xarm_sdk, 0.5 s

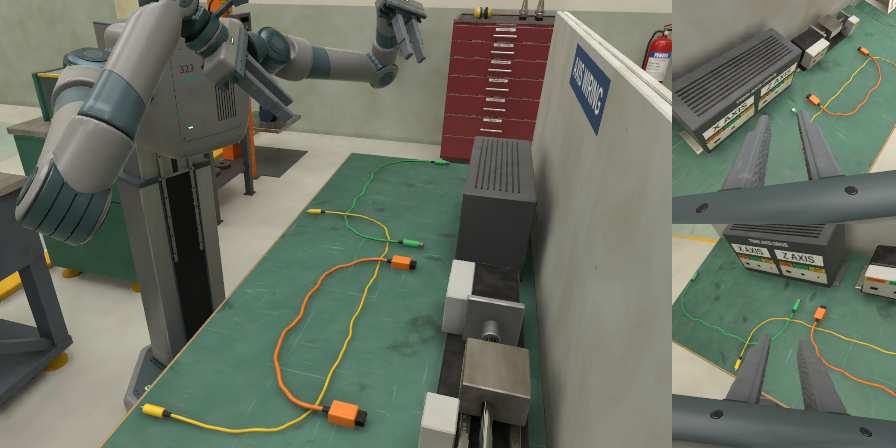R 457 -84 361, 27 65 -71, 63 -68 -38, 32. L 446 388 398, 60 -43 -67, -34 -90 27, 32. Base. Camera 1108 -738 590, -56 69 -46, 78 63 0
right.set_servo_cartesian([457.0, -83.5, 361.1, -151.7, -36.0, 25.2])
right.set_gripper_position(214)
left.set_servo_cartesian([446.4, 388.3, 398.4, 157.8, -43.5, -5.0])
left.set_gripper_position(212)
base.move(0.0, 0.0, 0.0)

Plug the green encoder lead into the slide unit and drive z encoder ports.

right.set_servo_cartesian([523.9, -51.6, 307.6, -153.7, -34.9, 16.9])
left.set_servo_cartesian([473.2, 424.0, 378.5, 157.9, -43.6, 8.6])
